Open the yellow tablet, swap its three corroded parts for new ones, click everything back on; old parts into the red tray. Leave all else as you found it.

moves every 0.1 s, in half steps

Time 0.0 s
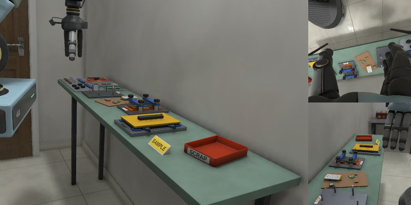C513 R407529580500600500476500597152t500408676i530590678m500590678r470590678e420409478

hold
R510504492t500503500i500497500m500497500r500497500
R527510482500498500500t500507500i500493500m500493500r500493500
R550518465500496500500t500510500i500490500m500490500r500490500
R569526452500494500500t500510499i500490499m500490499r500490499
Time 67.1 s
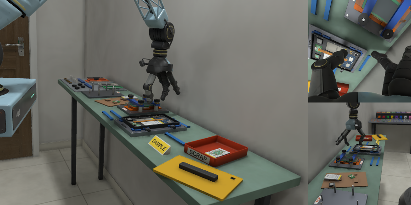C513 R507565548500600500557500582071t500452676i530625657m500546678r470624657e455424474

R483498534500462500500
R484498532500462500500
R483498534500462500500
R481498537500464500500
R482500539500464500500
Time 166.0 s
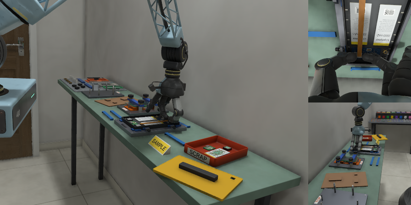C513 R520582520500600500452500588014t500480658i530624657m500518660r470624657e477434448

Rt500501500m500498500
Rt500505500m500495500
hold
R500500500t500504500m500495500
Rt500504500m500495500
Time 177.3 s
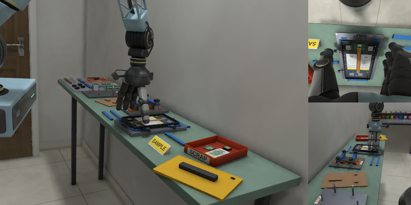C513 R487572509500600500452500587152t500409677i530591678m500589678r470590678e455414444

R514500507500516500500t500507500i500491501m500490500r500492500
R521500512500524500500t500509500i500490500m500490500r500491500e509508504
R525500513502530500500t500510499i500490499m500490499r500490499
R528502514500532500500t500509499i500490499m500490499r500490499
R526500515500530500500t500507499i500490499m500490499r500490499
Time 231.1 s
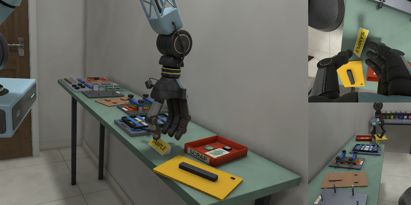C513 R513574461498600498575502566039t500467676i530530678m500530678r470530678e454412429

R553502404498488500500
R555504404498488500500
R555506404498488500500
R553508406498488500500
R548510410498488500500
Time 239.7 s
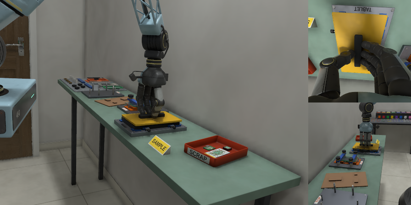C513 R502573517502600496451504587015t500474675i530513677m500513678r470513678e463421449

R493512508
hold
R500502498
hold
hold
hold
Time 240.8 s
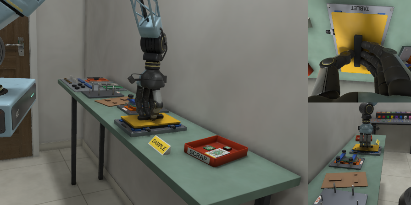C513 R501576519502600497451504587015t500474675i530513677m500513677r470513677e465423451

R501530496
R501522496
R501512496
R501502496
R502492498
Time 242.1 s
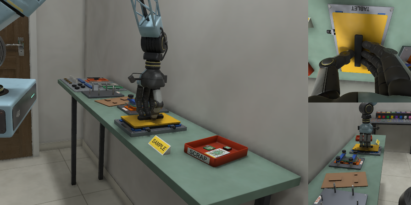C513 R501575518502600496451504587020t500473675i530516678m500516678r470516678e464422451

R498472498t500501499
R490456494t500497500i500502499m500502499r500502499
R481448490t500493500i500510500m500509500r500509500
R474438485t500489501i500516501m500516501r500516501e460464466
R469434482t500487501i500516501m500517501r500517501
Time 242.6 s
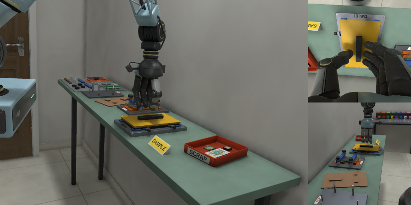C513 R498564516502600496451504587032t500468675i530524677m500523678r470524678e456415446

R467432481t500487501i500515501m500515501r500515501
R468436484t500487500i500513500m500513500r500513500
R474448485500500502500t500487500i500512500m500512500r500512500
R483464489t500487500i500512500m500512500r500511500
R493482495t500488500i500511500m500511500r500511500
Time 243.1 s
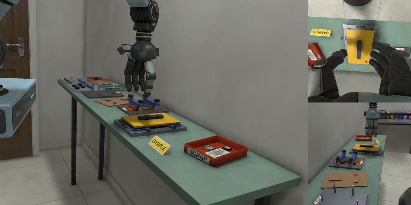C513 R491549512502600497451504587072t500449676i530545678m500545678r470545678e443406439

R498494498t500488500i500511500m500511500r500511500
Rt500488500i500511500m500511500r500512500
Rt500488500i500512500m500512500r500512500
Rt500488500i500512500m500512500r500512500
Rt500487500i500511500m500511500r500511500
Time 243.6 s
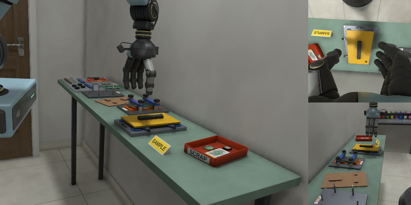C513 R491548512502600497451504587108t500432676i530563679m500563679r470563679e442406438

R500500500t500486500i500511500m500511500r500511500
Rt500491499i500509499m500508499r500508499
Rt500496499
Rt500500499i500502500
Rt500501500m500501500r500501500
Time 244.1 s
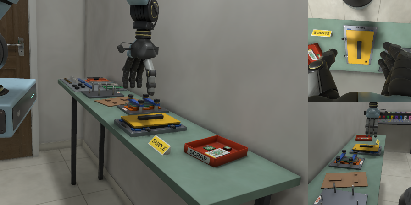C513 R491548512502600497451504587130t500421676i530574678m500574678r470574678e443406438

Rt500502500
Rt500502500
hold
hold
hold
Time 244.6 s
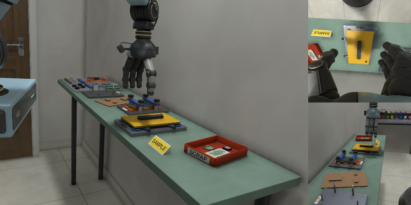C513 R491548512502600497451504587128t500423676i530574678m500574678r470575678e443406438

hold
hold
hold
hold
hold
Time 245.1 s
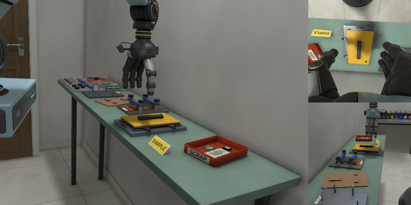C513 R491548512502600497451504587128t500423676i530574678m500574678r470575678e443406438

done
